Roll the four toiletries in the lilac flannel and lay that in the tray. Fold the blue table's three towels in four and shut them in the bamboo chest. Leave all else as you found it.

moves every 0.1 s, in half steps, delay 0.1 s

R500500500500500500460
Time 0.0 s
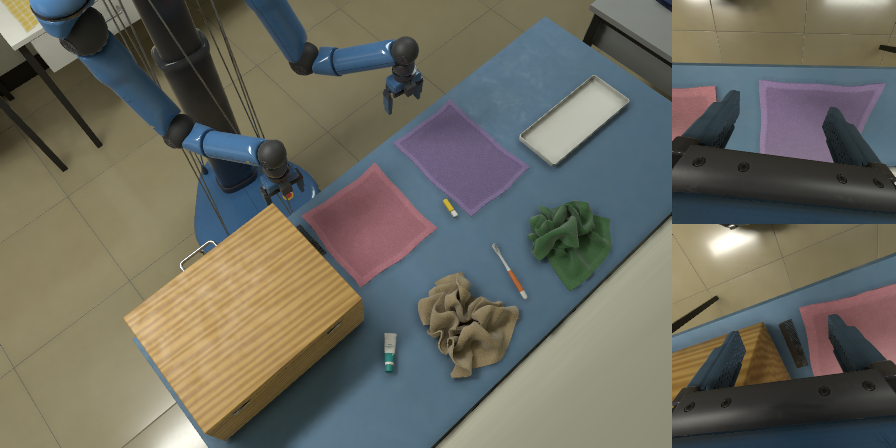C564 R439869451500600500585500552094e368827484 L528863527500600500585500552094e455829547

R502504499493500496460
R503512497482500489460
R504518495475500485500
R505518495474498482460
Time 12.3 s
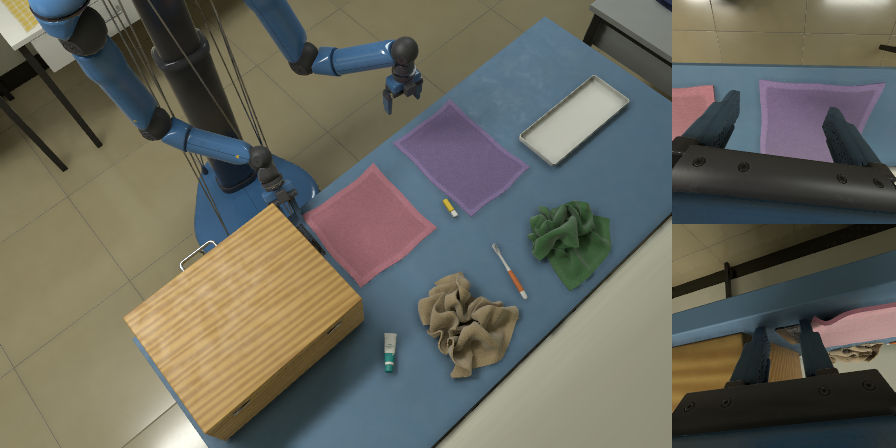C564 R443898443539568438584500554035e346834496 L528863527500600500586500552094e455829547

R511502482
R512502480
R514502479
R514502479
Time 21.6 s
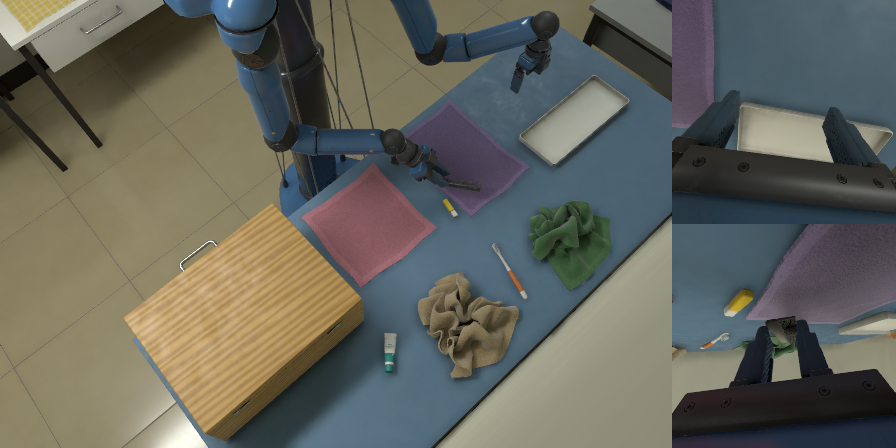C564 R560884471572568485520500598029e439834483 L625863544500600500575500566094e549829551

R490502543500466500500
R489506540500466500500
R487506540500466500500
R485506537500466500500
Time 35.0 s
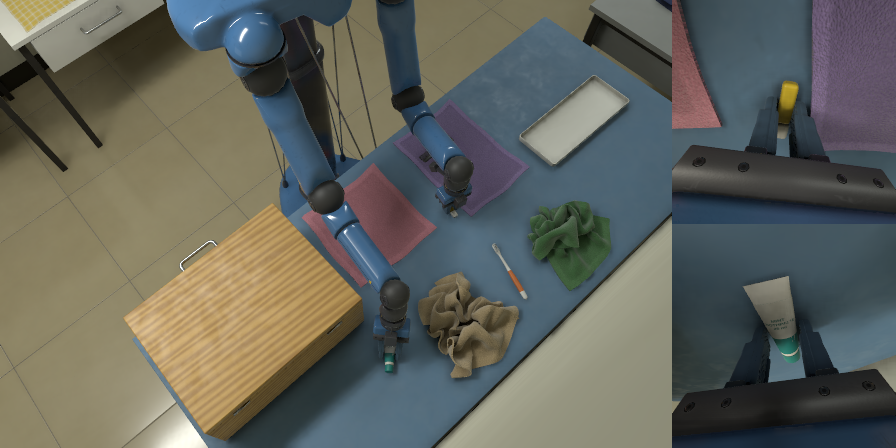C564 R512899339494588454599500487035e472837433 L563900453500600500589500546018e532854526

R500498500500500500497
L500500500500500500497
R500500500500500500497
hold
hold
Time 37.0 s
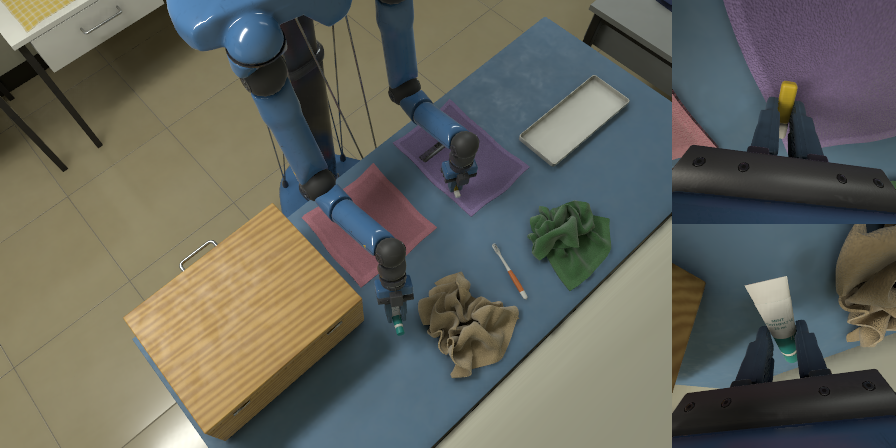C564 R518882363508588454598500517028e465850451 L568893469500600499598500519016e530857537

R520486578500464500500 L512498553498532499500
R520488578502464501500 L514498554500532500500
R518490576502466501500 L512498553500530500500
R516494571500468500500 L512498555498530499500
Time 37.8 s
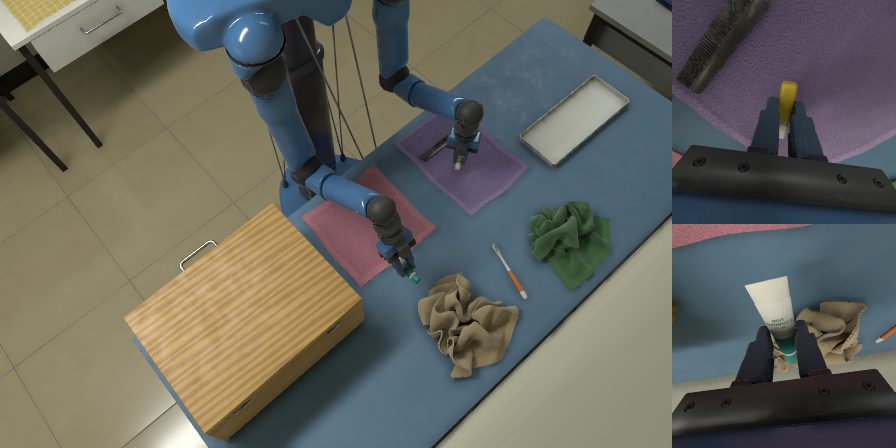C564 R526878396530588464577500564028e455857468 L573892494499600497596500471016e522859552

R510504561500466500500 L507502558502532499500
R510502561501466498500 L505502557502532499500
R510502561501468498500 L502504559502532499500
R510504561500468500500 L505504557502532499500
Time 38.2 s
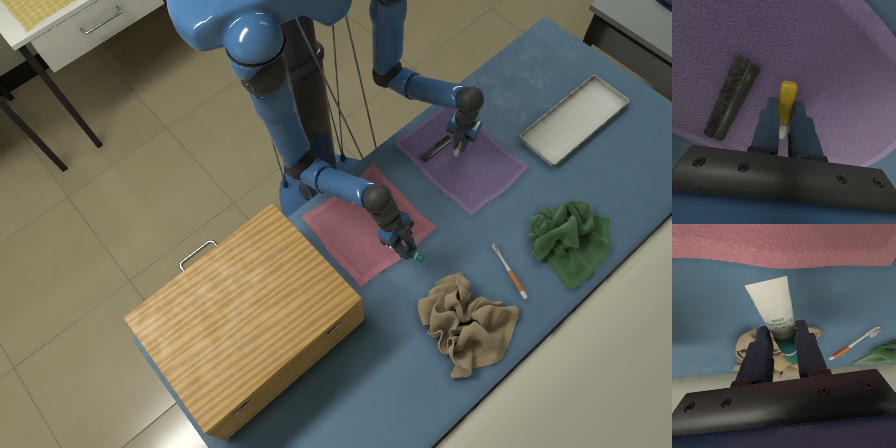C564 R528878410538588473558500582028e450858474 L574893506499600498586499449016e517859557

R510504561500468500500 L505504555502532499500
R510504561502468501500 L503506549502532499500
R510502563502466501500 L503508542502528499500
R508504562500466500500 L503510534502518501500
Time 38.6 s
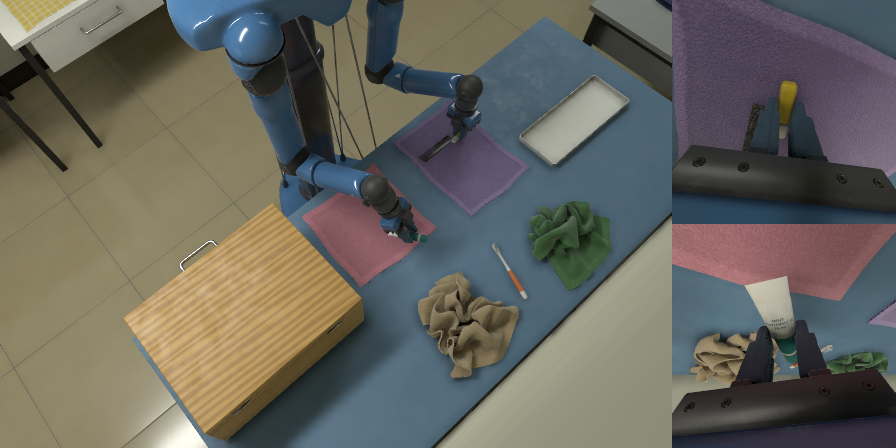C564 R531879423544588483536500593028e447859477 L575894518500600499571500429016e511859560

R508504562500468500500 L502512523
R510502561500468500500 L500514515
R510504563502466501500 L499516510
R508504562502466501500 L498510506
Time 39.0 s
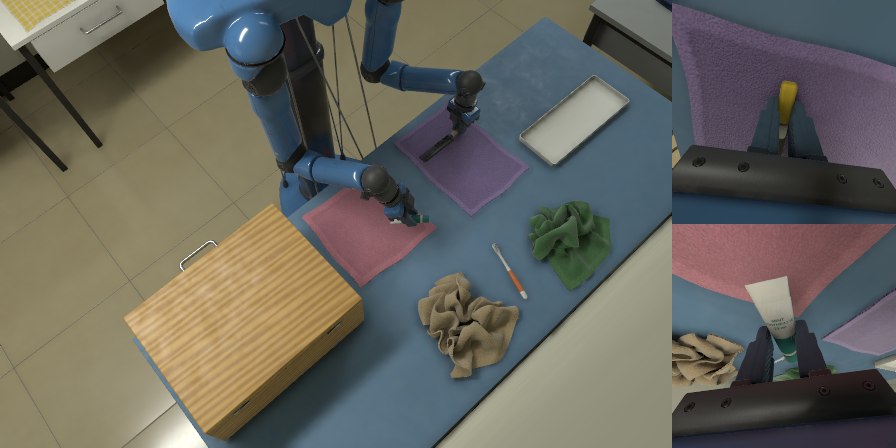C564 R533880437546588494512501599028e444859480 L576897524500600500565500424016e508858561

R507502558500470500500
R505502535500482500500
R501500511
hold
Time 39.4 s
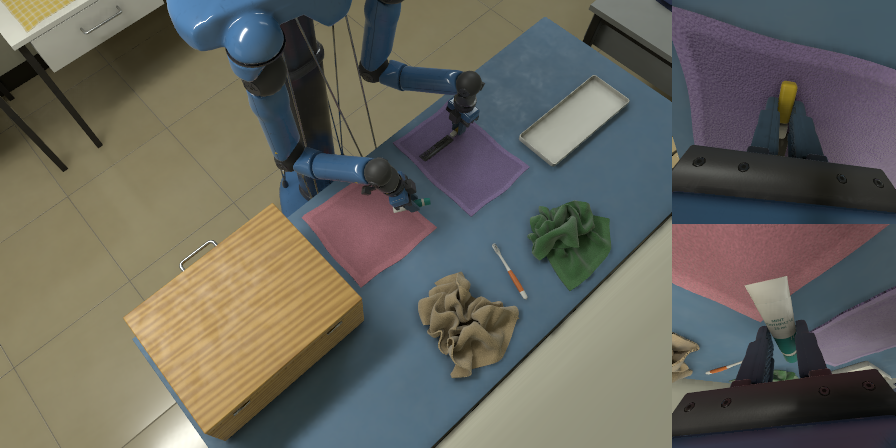C564 R535881448546589504491500600028e442859481 L576898525500600500565500424016e507858561

hold
R500500500
hold
R502500515501494498500 L500500500501500498512
R508502538501486498500
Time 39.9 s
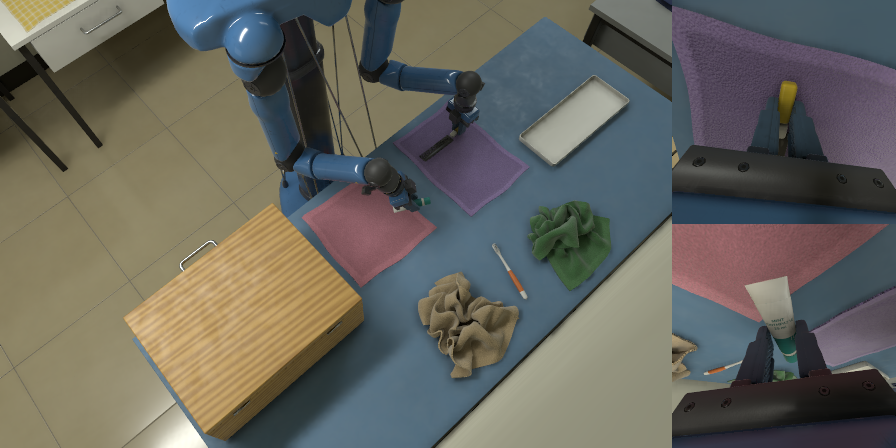C564 R535881448546589504491500600028e442859481 L576898525500600500565500424016e507858561

R514504556500480500500 L500500500500500500500
R514504562500476500500
R515504560500476500500
R515504560500476500500
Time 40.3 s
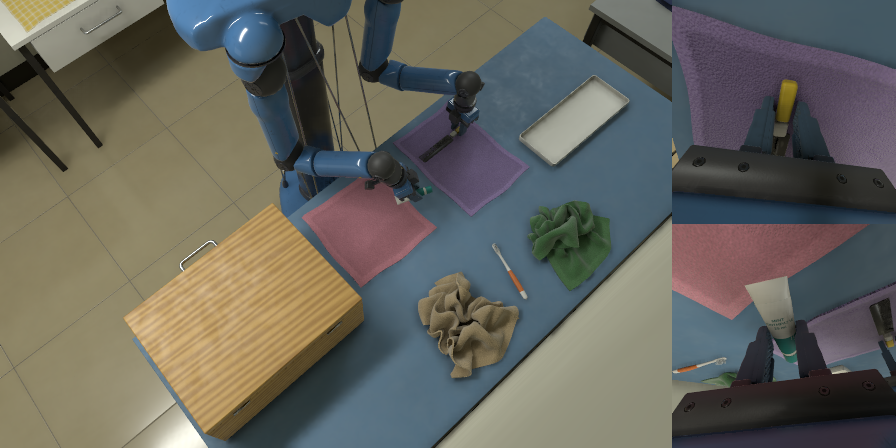C564 R537882459546588511477500597028e442859482 L576898525500600500565500424028e507858561

R515504560502478501500 L502488501
R513504560502478501500 L504466499
R515504560500476500500 L512462495498494501503
R516506561500476500500 L526478489493480502500
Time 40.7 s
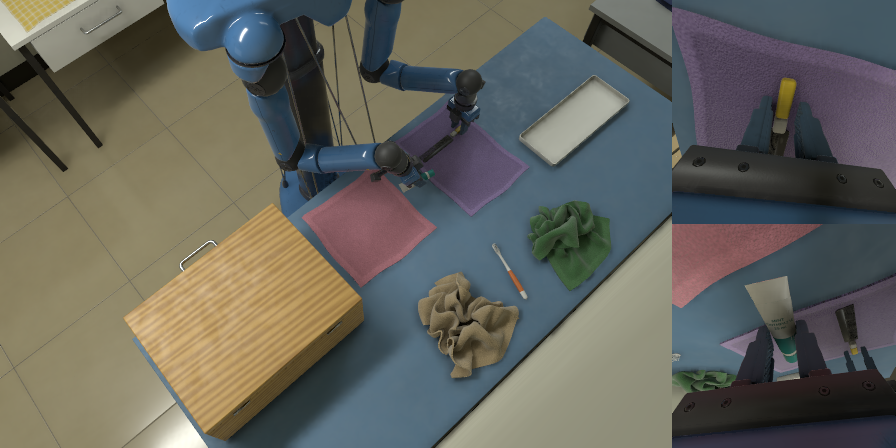C564 R540883472543588519461500592028e443859482 L576895525500600500565500424028e508858560

R521508560500480500500 L526494489493478502500
R525510559500484500500 L514500494
R518508547502490501500 L503498497498498501500
R507502521 L498498499
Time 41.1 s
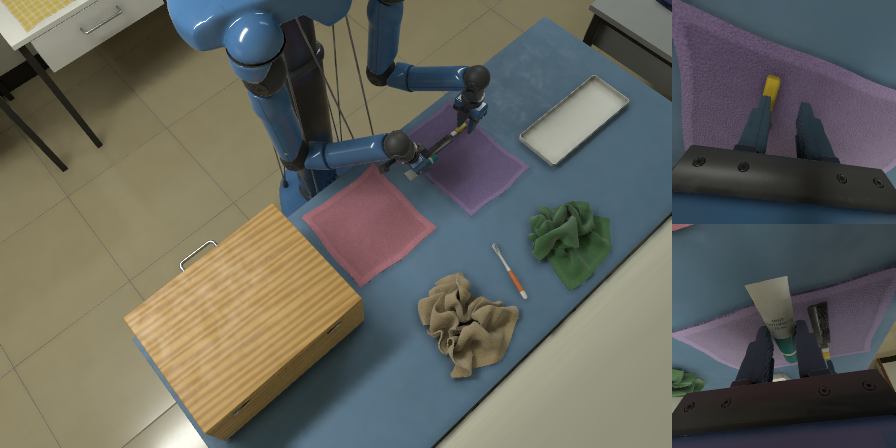C564 R545885485539589524447500585028e447859482 L581892522499600497573498432031e513859558

R501500504501500498500
hold
hold
hold
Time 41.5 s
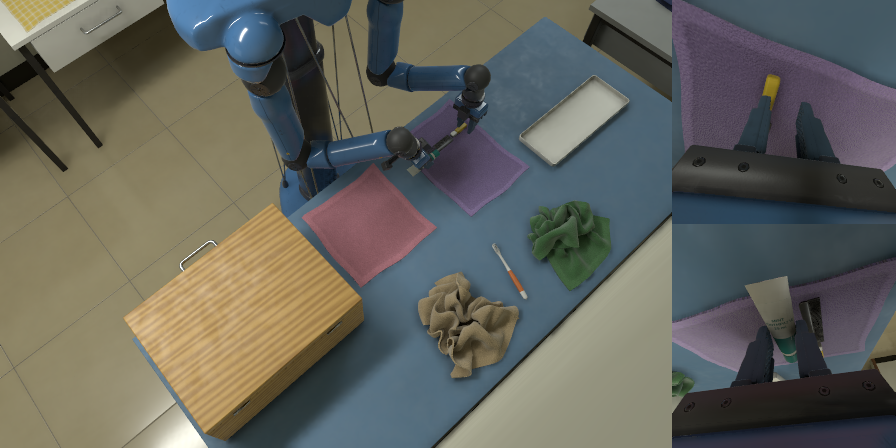C564 R546885488539588525446500584028e448859482 L580892522498600496573498432031e513859557

hold
R507504519500496500500 L519498491495488495503
R517508536500492500500 L539494480490478491500
R521510543500492500500 L546494475490474491500
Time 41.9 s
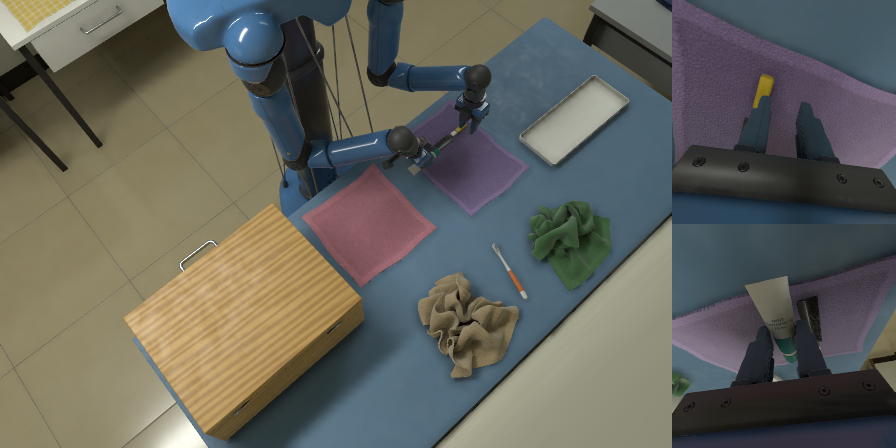C564 R547886491539588526444500583028e448859482 L583891521501600493577495437031e514859557

R523512544500492500500 L547496474490474491500
R521512543500492500500 L545494473489474489500
R519510543500490500500 L544492475489472489500
R518510538500490500500 L542492476489472489500
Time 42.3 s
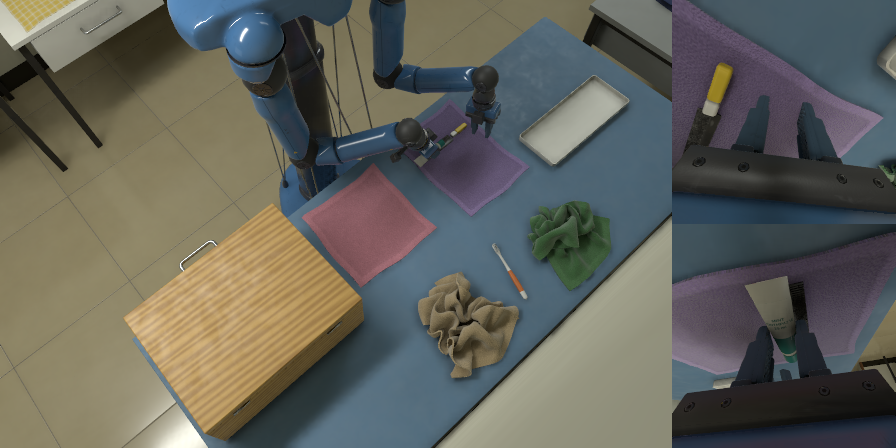C564 R552889500537588528439500579028e453858483 L594890515511598486587484454034e518859555

R516512533500492500500 L540492474488474490500
R513512527 L535492470487474496500
R512514518 L529492469487474503500
R507516512 L524490467486476505500
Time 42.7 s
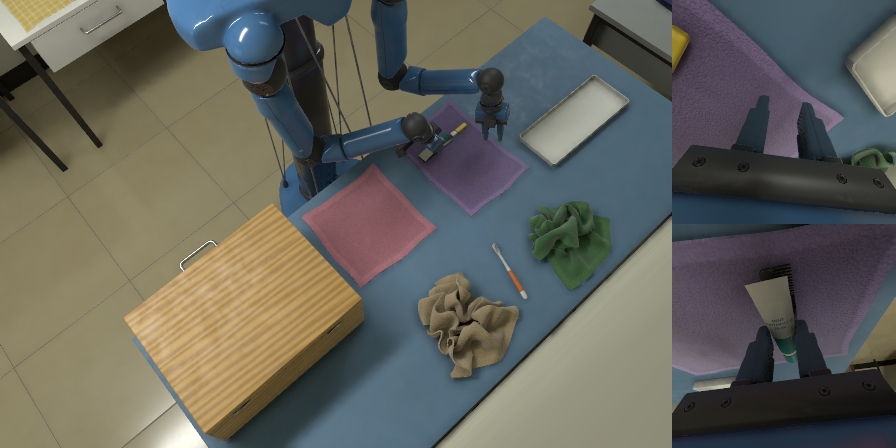C564 R556892507535589530435500576028e457858484 L602889509518596480594477475034e522859553

R506518508 L520488466484476506500
R504518507 L520488464484476506500
R504516507 L522488465486476505500
L522488465486474505500
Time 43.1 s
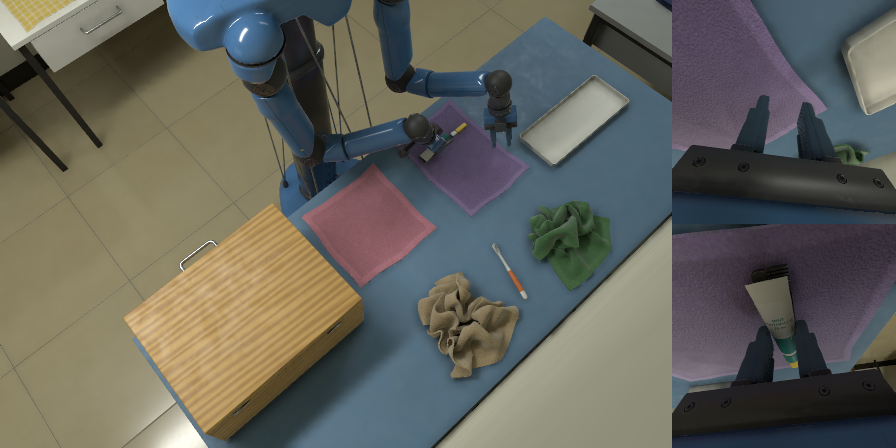C564 R557896509536589530435500576028e458857485 L607887501518595473598480495034e528859550

R502502501 L520488466486474506500
L522488465484476506500
L519488468486478505500
L512494480491486502500
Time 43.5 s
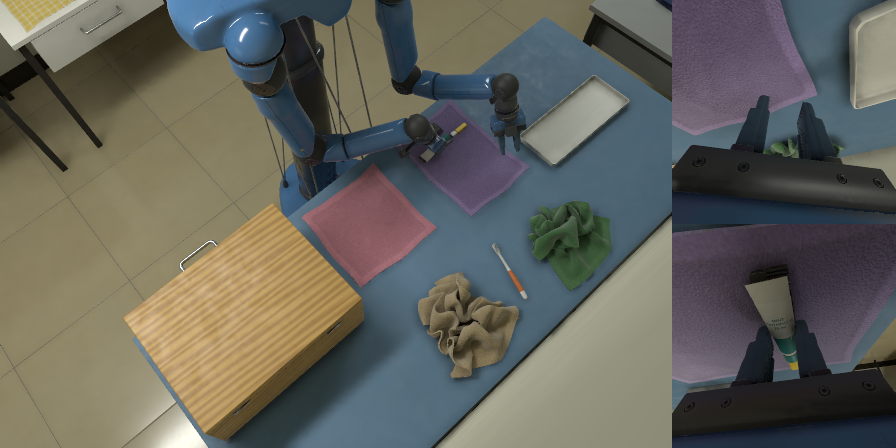C564 R558896509536589530435500576028e458857485 L611884493520592467597485516034e533858548

hold
hold
hold
R500500500500500500511
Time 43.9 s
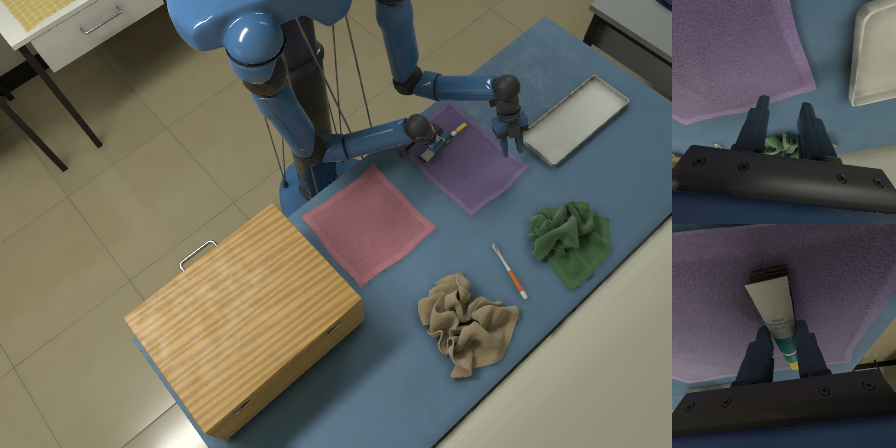C564 R558896509536588530435500576028e458857485 L612884492521591465597486521034e534858547

hold
R500500500
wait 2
R498494499500500500513
R488466490 L500498500
R480442482
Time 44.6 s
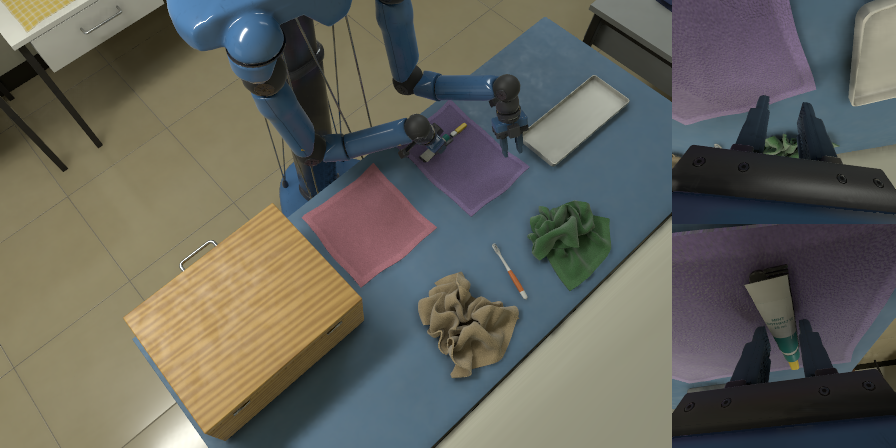C564 R558896509536588530435500576040e458857485 L612884492521591465597485521034e534858547

R485456487
hold
hold
hold
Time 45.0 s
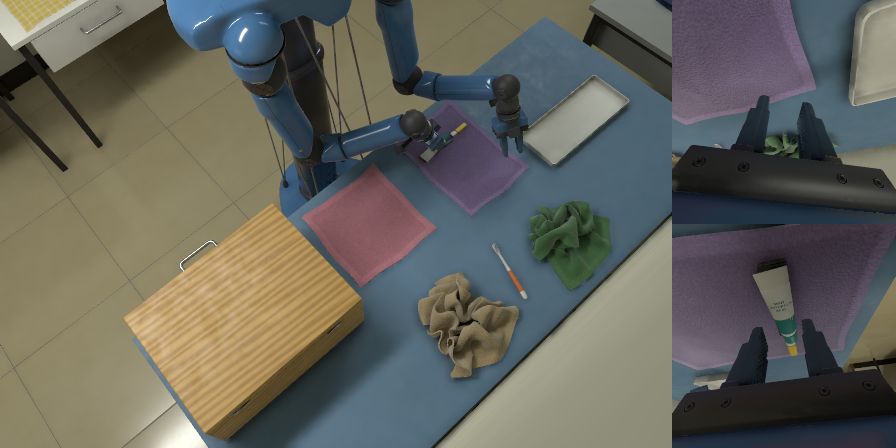C564 R555888507536588530435500576041e457858484 L612883492521591465597485521034e534858547

hold
hold
R477494479498512501500 L498496470497498503500
R454492456493524504500 L497492443495496505500
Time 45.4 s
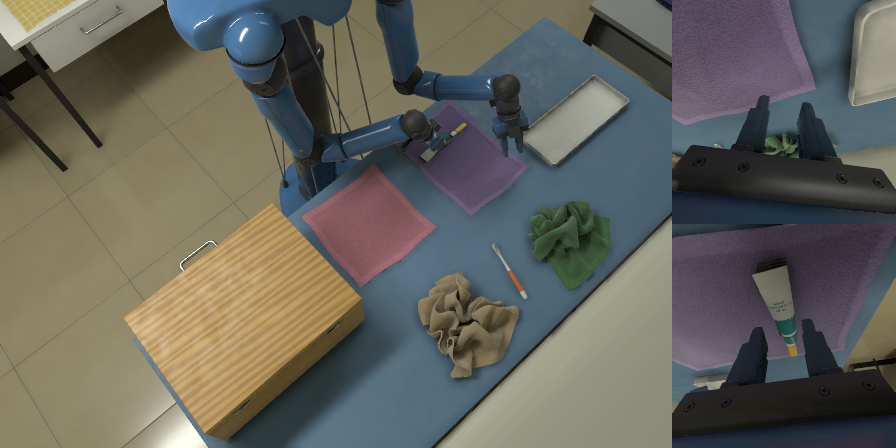C564 R555888507536588530435500576041e457858484 L612883492521591465597485521034e534858547

R444492447490528506500 L498490431492494506500
R444492447490528506500 L498490431490494506500
R446492448490528506500 L498490431490494506500
R445492450490530506500 L498490433490494506500
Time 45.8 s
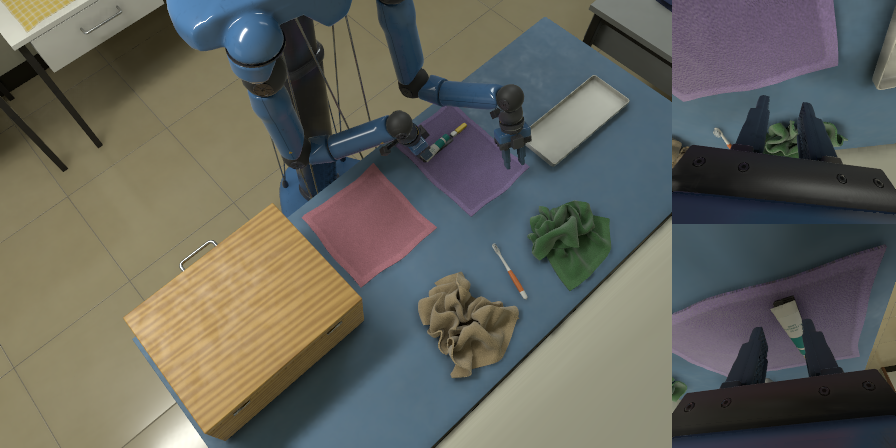C564 R544886497537591518451503587041e446859483 L612882478519590461596491525034e538857542

R445492450490530506500 L500490434491496504500
R445492450490528506500 L498492433493496504500
R445492450490528506500 L496494431492494506500
R449492453491526504500 L495494428491494504500
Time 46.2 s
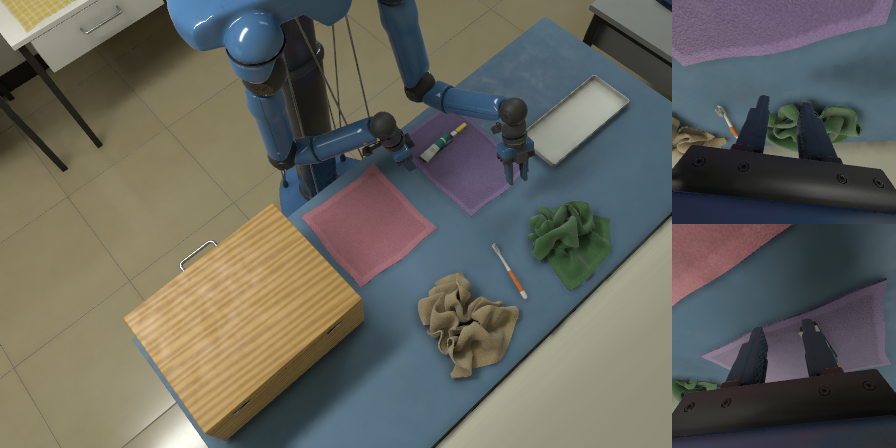C564 R531884485536593503472508596041e436859483 L611880463517588456596496529034e543855536

R468496473495516503500 L493498428493496502500
R490498493498506501500 L491502427
L490506423498498499500
L489508420498496499500
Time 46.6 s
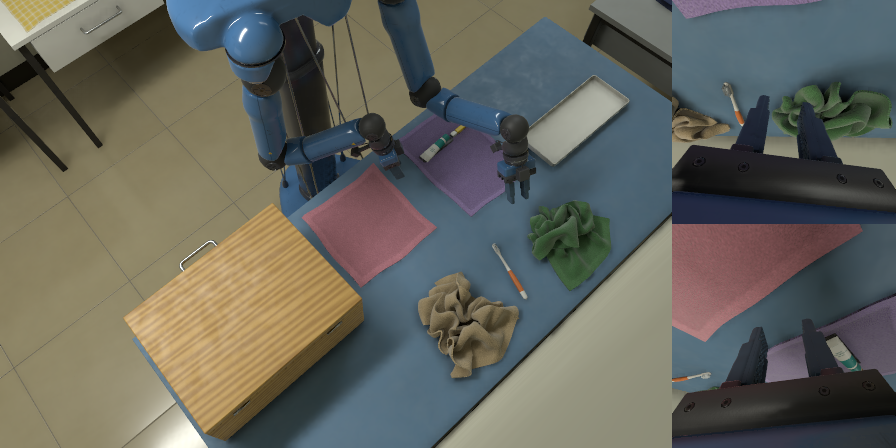C564 R524883479534594494484512598041e431859483 L610880447516587453595500532034e546852529

L489508420498496499500
L486508422
L486508422499498498500
R500500500 L487508420499496498500
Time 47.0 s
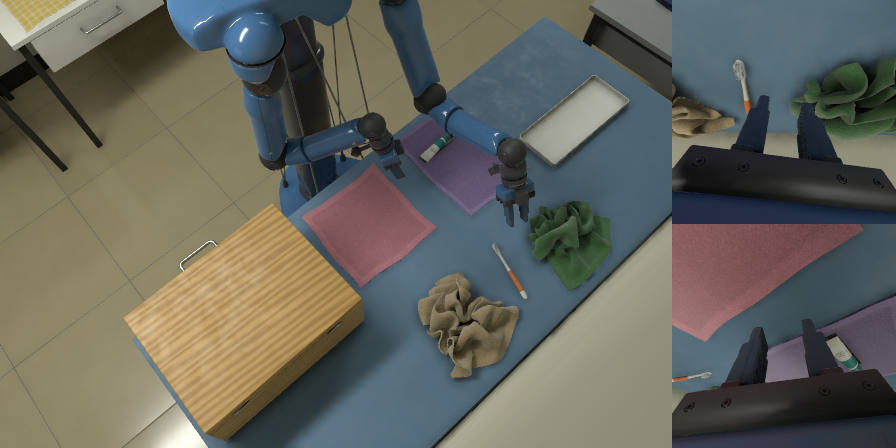C564 R524883479534594494484512598041e431859483 L607882429518586452594500535034e548847519

L487508420498496499500
L489508420
L489508420498498499500
L487506426496496499500
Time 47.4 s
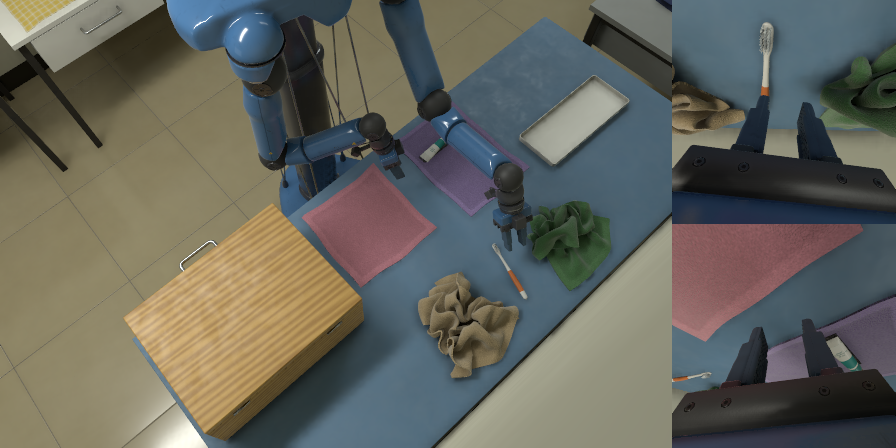C564 R524883479534594494484512598041e431859483 L604884411519586452593500537034e550840507

L491502456
L497500487
hold
hold
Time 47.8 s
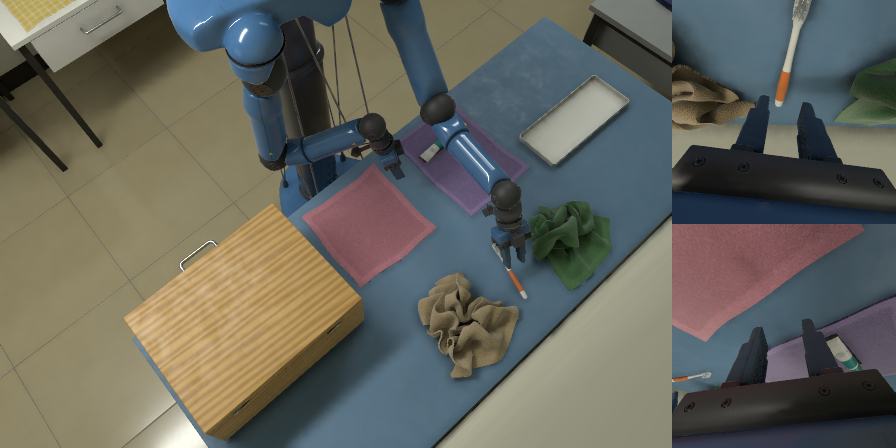C564 R524883479534594494484512598041e431859483 L602885401521585451592500538034e551834499

hold
hold
L502518492
L507536483500500500497
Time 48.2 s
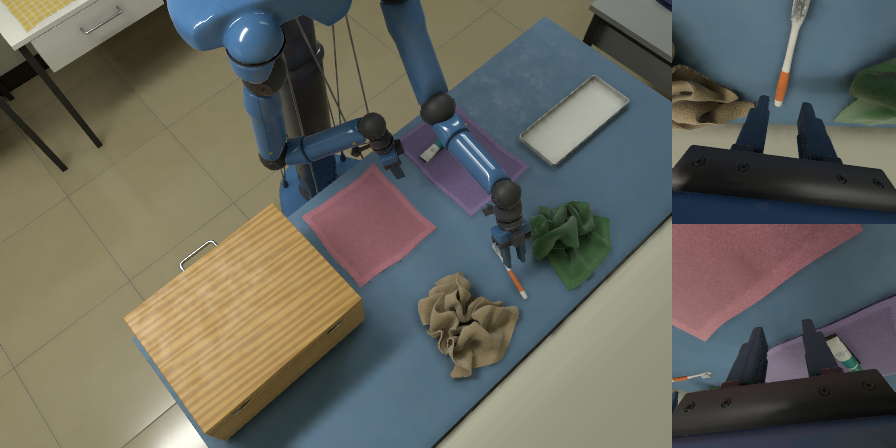C564 R524883479534594494484512598041e431859483 L602885401520585451592500538034e551834499

L508542479
L508538479500498500500
L506532487
L502524494
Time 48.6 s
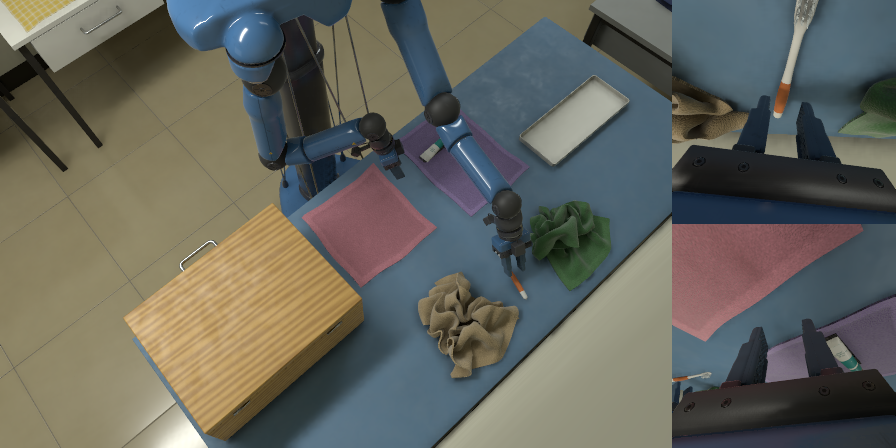C564 R524883479534594494484512598041e431859483 L604894397521585451592500539031e554828494

L501520496
L501516496
L501510498
L500504500
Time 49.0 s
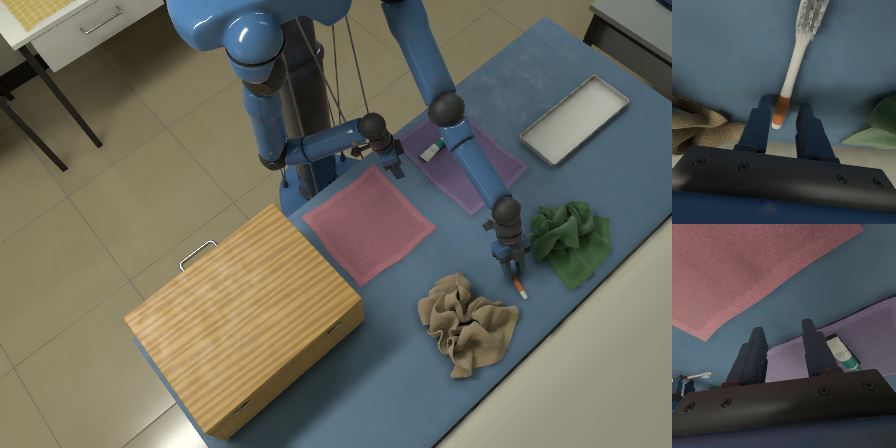C564 R524883479534594494484512598041e431859483 L604899396521585451592500539031e556823491

hold
hold
L500500500500500500496
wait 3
L500500500500500500496
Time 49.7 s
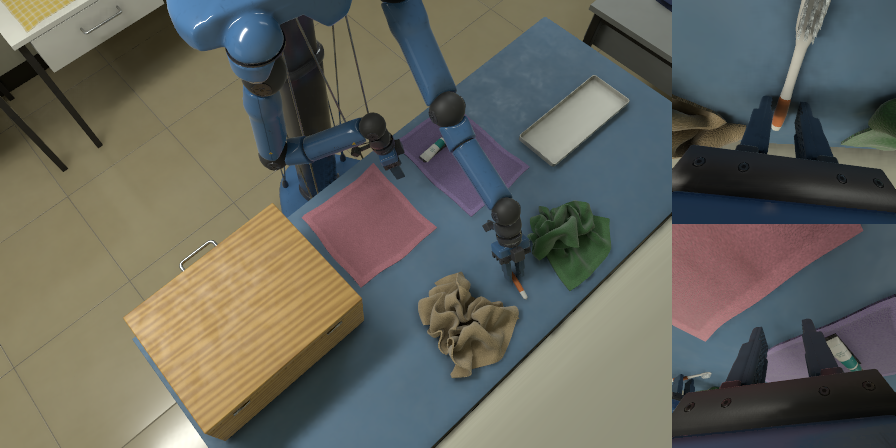C564 R524883479534594494484512598041e431859483 L605899396521585451592500539027e556823490

L500500500500500500496
L500500500500500500496
L500500500500500500496
L500500500500500500496
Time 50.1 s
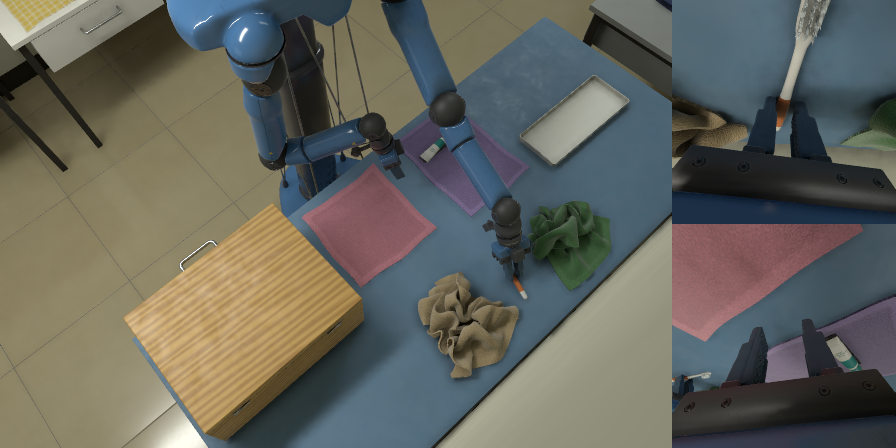C564 R524883479534594494484512598041e431859483 L605899396521585451592500539019e556823490

L500500500500500500496
L500500500500500500496
L500500500500500500496
L500500500500500500497
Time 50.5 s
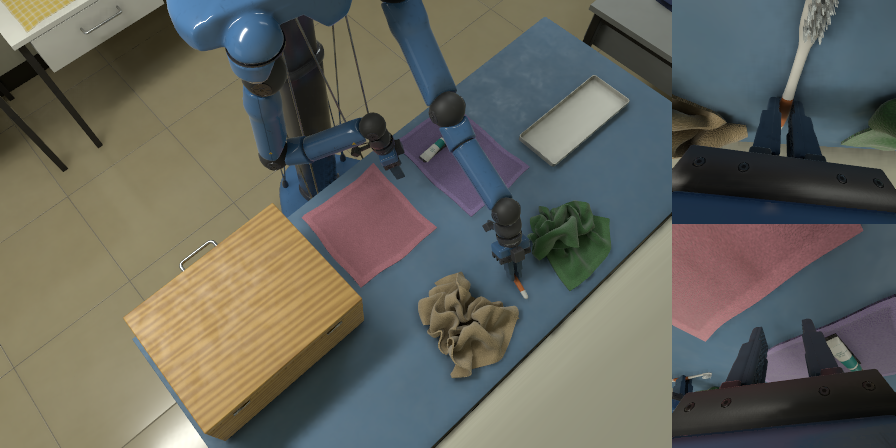C564 R524883479534594494484512598041e431859483 L605899396521585451592500539013e556823490

hold
L500500500500500500497
L500500500500500500497
L500500500500500500497
L500500500500500500497
L500500500500500500497
R500496500 L500498500500500500497e500496500
R500484500e500484500 L500486500500500500497e500484500
R500470500e500468500 L500468500500500500497e500468500
R500456500e500460500 L499454502500500500497e499462502
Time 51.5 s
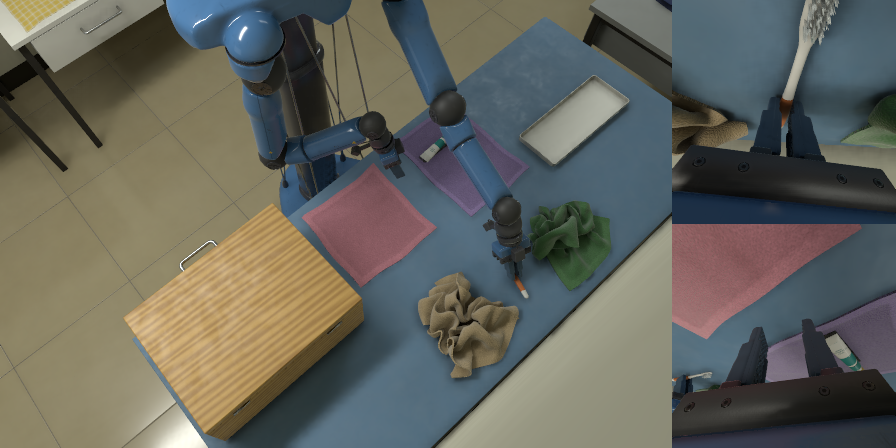C564 R524881479534594494484512598041e431858483 L605897395521585451592500539013e556821490

R498446501e504458501 L498446501500500500497e496466505
R498450501e504460501 L499448502500500500497e496466505
R500458500e500460500 L500458500500500500497e499462502
R502460501e500460500 L500460500500500500497e500460500
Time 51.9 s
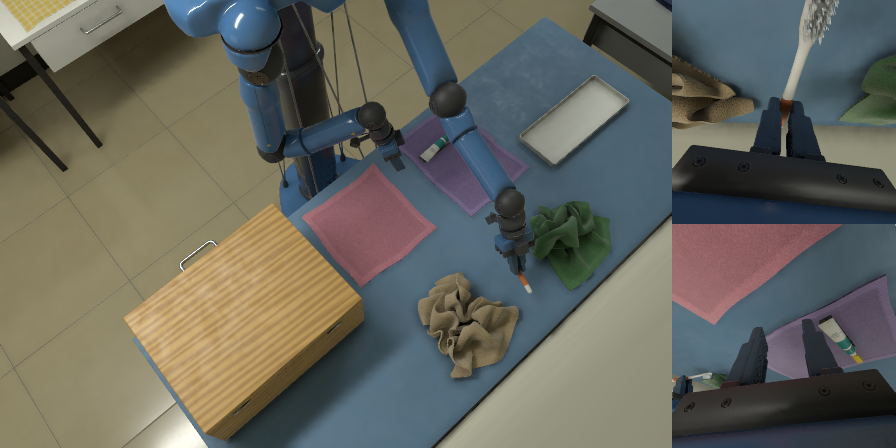C564 R524870479533594494484512598041e432849483 L605886396521585451592500539013e555814491

R500460500e500460500 L500460500500500500497e500458500
R500462500e498458499 L500460500500500500497e501458498
R500462500e498460499 L500462500500500500497e501456498
R500470500e496460501 L500468500500500500497e502452494
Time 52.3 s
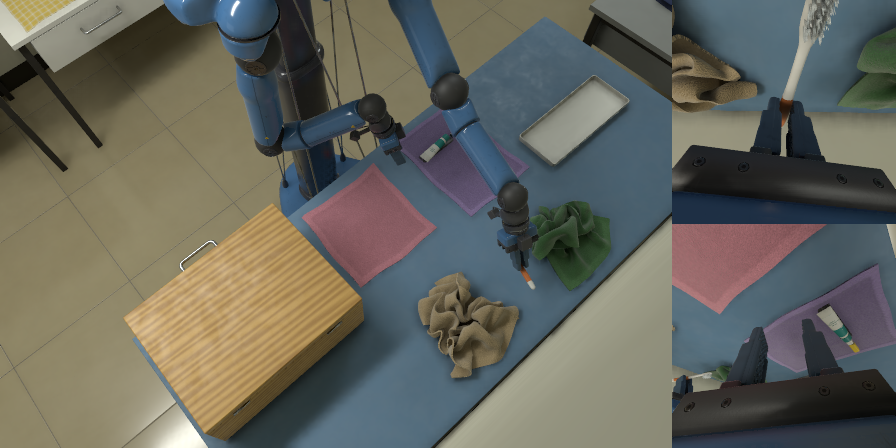C564 R524861479534594494484512598041e432840483 L605877396521585451592500539013e555805491

R500484500e494472500 L499484502500500500497e504464495
L500496500500500500497
L500500500500500500497
R500498500
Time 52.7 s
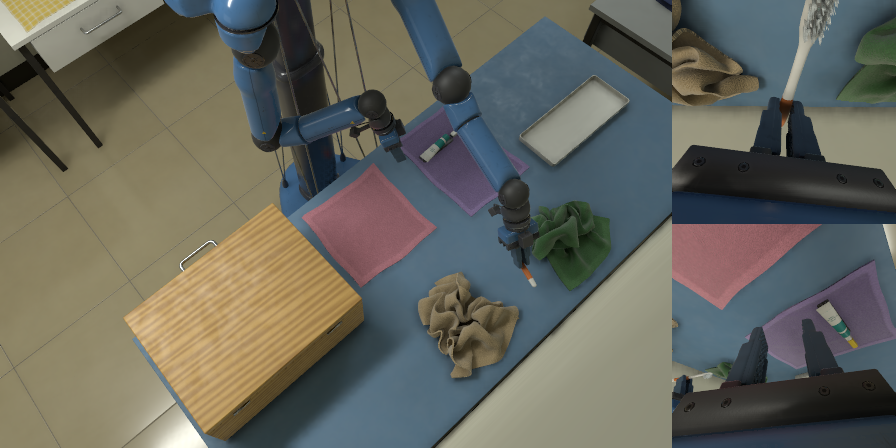C564 R524859479533594494484512598041e431834483 L605874396521585452592500539013e556797490

hold
hold
B499503500
B497509500
B493517500
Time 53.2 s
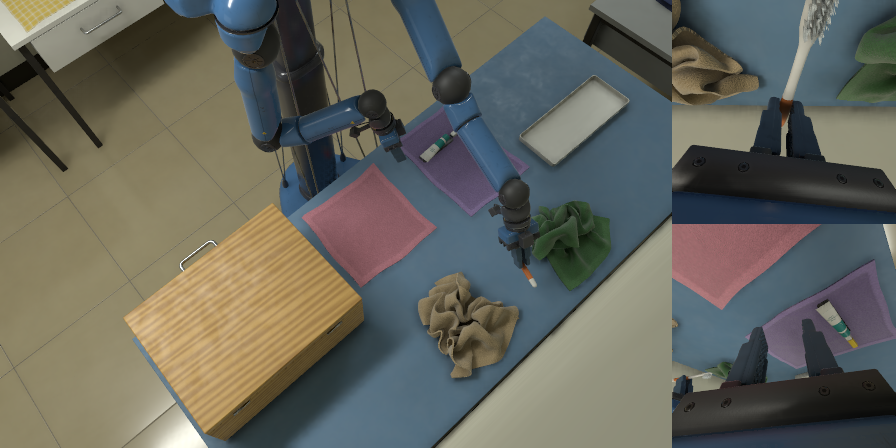C564 R524858479534594494484512598041e431834483 L605874396521585451592500539013e556798491

B490524499
B487531499
B486537500
B484542500
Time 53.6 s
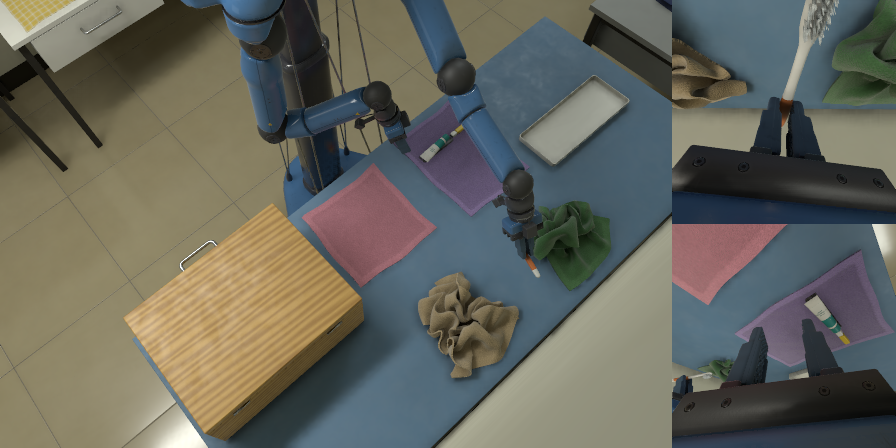C564 R529858488534594494484512598041e436834493 L609874405521585452592500539013e561798500

B482545499
B481547499
B482547499
B482546499
